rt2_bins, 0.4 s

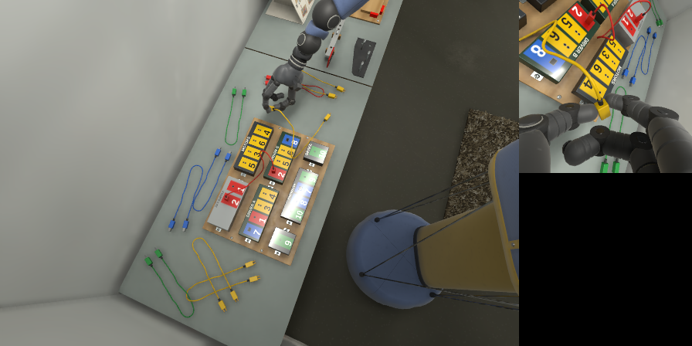R 738 -464 997, 47 45 -76, 83 7 56, 0, tips 0 -21 165, 15 8 175, -15 -26 118. Base. Camera 703 134 2005, 6 -32 -95, -100 -4 -5

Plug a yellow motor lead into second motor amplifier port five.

0 135 101 114 83 118 182 255 128 128 128 128 128 128 128 128 128 128 128 128
